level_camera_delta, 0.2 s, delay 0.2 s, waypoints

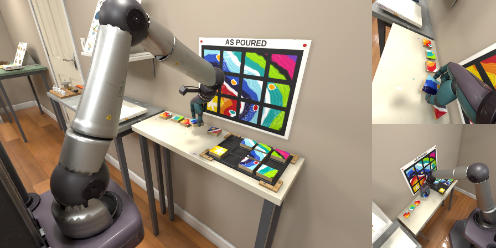R 38 373 780, -1 100 0, -32 0 95, 29, tips 15 16 124, 15 76 125, 7 45 63, -10 42 56, -22 41 51. Base. Camera 437, -1 45 89, 100 2 0

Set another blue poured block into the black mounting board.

R577500459500559499485t501514498i501486498m500500500r499501499l500500500 B500499500
